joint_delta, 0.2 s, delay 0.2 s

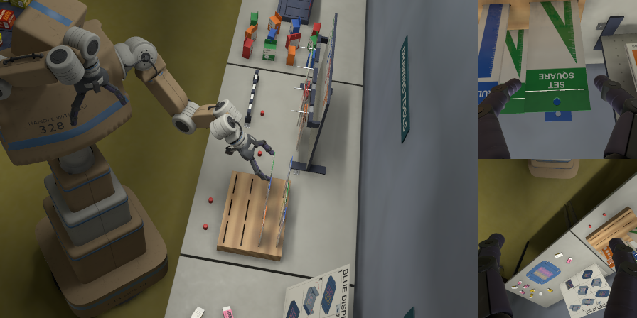R joints 156 -18 -124 50 62 107 -152, 253 49 537, 9 0 -100, 0 100 0, 126, tips 0 -74 146, 0 74 147. L joints 26 17 24 107 -65 -102 -9, 467 524 193, 47 53 -71, -74 67 0, 91, tips 0 54 146, 0 -53 146. Torso joints 578. Base. Camera 1239 -230 1729, -45 36 -82, 54 84 7

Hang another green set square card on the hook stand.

R500501500501500500500500 L502514493487500513511499t500497500i500503500 B500500500
